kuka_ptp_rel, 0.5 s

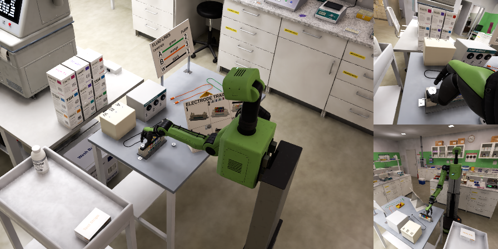R joints 26 7 62 -46 43, 662 -225 979, 23 30 -93, 80 -60 0, 15, tips 12 28 124, 16 70 126, 6 45 62, -10 43 56. Torso joints 940. Base. Camera -229 1077 2586, 32 -66 -68, -88 -46 3

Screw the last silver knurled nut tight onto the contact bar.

PTP_REL {A1 -9.87, A2 7.56, A3 18.65, A4 -7.08, A5 -10.89}
GRIP(27.3)
SET_thumb({thumb_x 1.3, thumb_y -5.4, thumb_z 0.7})
SET_index({index_x -1.0, index_y 1.3, index_z 0.0})
SET_middle({middle_x 0.0, middle_y -1.1, middle_z 8.5})
SET_ring({ring_x 0.0, ring_y -1.5, ring_z 6.9})
